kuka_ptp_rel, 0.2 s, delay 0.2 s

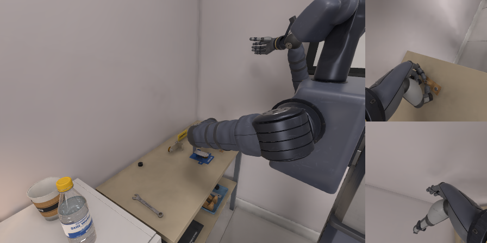R joints 57 61 2 128 38 -96 138, 495 -406 612, 95 30 6, 31 -91 -26, 96, tips 15 -12 123, 21 106 124, 4 106 125, -13 107 122, -28 104 102. L joints 65 -6 -93 55 97 -43 -60, 501 -206 10, 16 -9 -98, 28 96 -4, 9, tips 18 -30 107, 18 -64 108, 6 -43 74, -10 -40 66, -22 -39 60. Torso joints 699. Base. Camera -45 624 603, 68 -62 -39, -67 -74 -1

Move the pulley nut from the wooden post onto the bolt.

R: PTP_REL {A1 -0.10, A2 0.01, A3 0.09, A4 -0.02, A5 0.02, A6 0.05, A7 -0.03}
L: PTP_REL {A1 -0.06, A2 -0.30, A3 0.01, A4 -0.33, A5 -0.03, A6 -0.01, A7 -0.03}
L: GRIP(1.3)
L: SET_index({index_x -0.1, index_y 1.3, index_z 0.2})
